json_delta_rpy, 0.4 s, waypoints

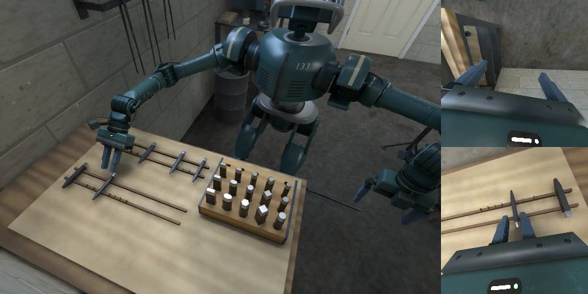R 670 -350 76, 69 13 -71, 19 -98 0, 24. L 379 420 114, 0 0 -100, 0 100 0, 110. Base. Camera 852 190 664, -58 -35 -74, -53 85 1

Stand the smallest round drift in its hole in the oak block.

{"right": {"position": {"x": 7.1, "y": 2.5, "z": -17.6}, "rotation": {"roll": 0.0, "pitch": 0.0, "yaw": 0.5}}, "left": {"position": {"x": -0.3, "y": 0.1, "z": 0.0}}, "base": {"forward": 0.0, "left": -0.3, "turn_left": 0.0}}
